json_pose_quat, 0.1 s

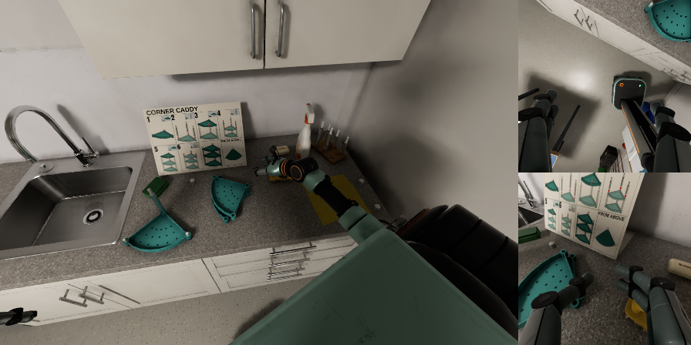R 612 -357 133, 82 17 -55, 21 -98 1, 29, tips 0 -23 145, 12 23 146, -12 23 147. L 380 351 305, 0 0 -100, 0 -100 0, 126, tips 0 75 145, 12 -74 147, -12 -74 147. Base. Head -32 48. Camera 120 -42 739, 57 -35 -74, -53 -85 0
{"right": {"position": [0.612, -0.357, 0.133], "rotation": [0.046, -0.875, -0.094, -0.473], "gripper": 0.029, "thumb": [0.000, -0.023, 0.145], "index": [0.012, 0.023, 0.146], "middle": [-0.012, 0.023, 0.147]}, "left": {"position": [0.380, 0.351, 0.305], "rotation": [0.001, 1.000, 0.000, -0.001], "gripper": 0.126, "thumb": [0.000, 0.075, 0.145], "index": [0.012, -0.074, 0.147], "middle": [-0.012, -0.074, 0.147]}, "base": [0.000, 0.000, 0.000], "head": [-0.558, 0.837]}

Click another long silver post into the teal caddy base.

{"right": {"position": [0.603, -0.408, 0.134], "rotation": [0.006, -0.878, -0.026, -0.477], "middle": [-0.012, 0.023, 0.146]}, "left": {"rotation": [0.000, 1.000, 0.000, -0.001]}, "head": [-0.556, 0.837]}
